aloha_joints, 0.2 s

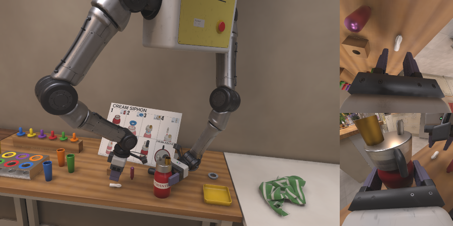R joints -25 -10 -7 46 80 -75 23, -15 79 82, -9 99 -9, 100 9 0, 73. L joints 8 39 -91 94 -1 -65 -40, 132 225 63, 15 18 -97, -77 64 0, 38. Torso joints 732. Base. Camera -625 607 606, 72 -63 -29, -64 -77 7
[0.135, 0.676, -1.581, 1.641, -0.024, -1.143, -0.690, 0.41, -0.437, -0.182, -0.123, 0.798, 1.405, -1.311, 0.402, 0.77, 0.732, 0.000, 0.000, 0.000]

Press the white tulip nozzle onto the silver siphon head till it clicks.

[0.134, 0.677, -1.581, 1.643, -0.023, -1.143, -0.690, 0.41, -0.439, -0.182, -0.124, 0.802, 1.404, -1.310, 0.404, 0.64, 0.732, 0.000, 0.000, 0.000]
